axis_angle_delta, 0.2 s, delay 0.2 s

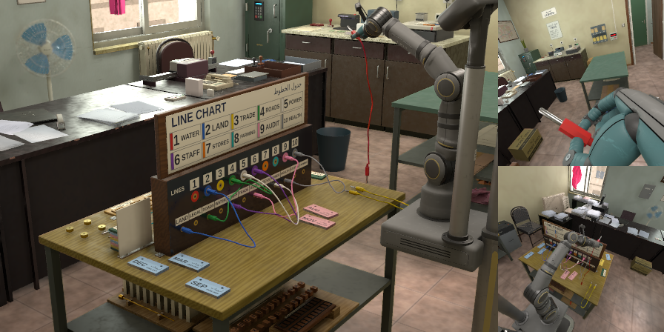R 470 -126 604, 86 -9 -50, -10 -99 -1, 2, tips 15 29 89, 15 49 91, 6 38 53. Base. Camera -705 1950 942, 59 -74 -32, -79 -62 -1

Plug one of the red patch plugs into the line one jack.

position: -0.1 0.2 0.0; rotation: -0.98 0.18 0.09 0.1; gripper: 0.0; thumb: 0.4 2.3 -1.6; index: 0.6 -2.3 -1.9; middle: 0.0 0.0 0.1
base: -0.1 5.8 0.0
